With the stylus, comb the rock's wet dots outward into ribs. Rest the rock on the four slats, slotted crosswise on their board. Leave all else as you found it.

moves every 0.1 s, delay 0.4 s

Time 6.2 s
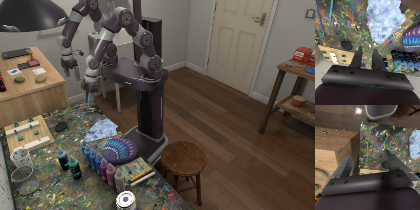C534 R366654558500600500581500441094e401551599 L404663499477595480567500426030e459558538

hold
hold
R499498510 L497505507500502499500
R496498518 L492512515501504497500
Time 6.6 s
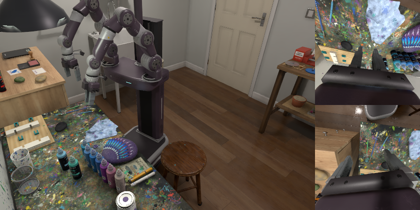C534 R367654559500600499581500441094e401551598 L405662500477595480567500426030e459558538

R495498521 L485520524502507494500
R496498520 L480526531503510493500
R498498513 L477531536504511492500
R500499505 L477532537504511493500
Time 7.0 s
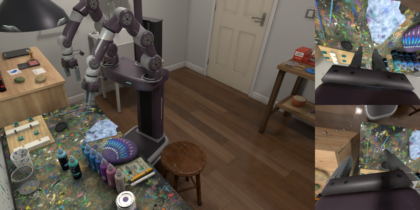C534 R366654560500600499581500441094e401551599 L405663501477595480567500425030e458559538

L477532538505512493500
L477532538505512493500
L477531537505512494500
L479529534506511494500
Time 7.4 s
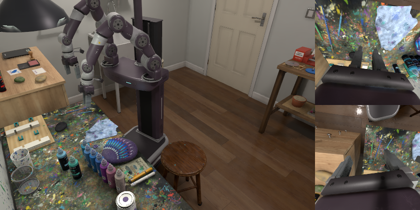C534 R364653568500600499581500441094e402550603 L396674513486598486556497418030e446566539

L484522527505508496500
L489515519503506498500
L494507510
L499502503501501500500
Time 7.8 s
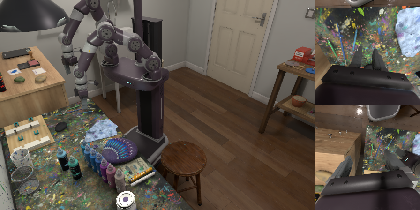C534 R364653568500600499581500441094e402550603 L386688529495600494541497409030e431578544

hold
L501499500
hold
hold
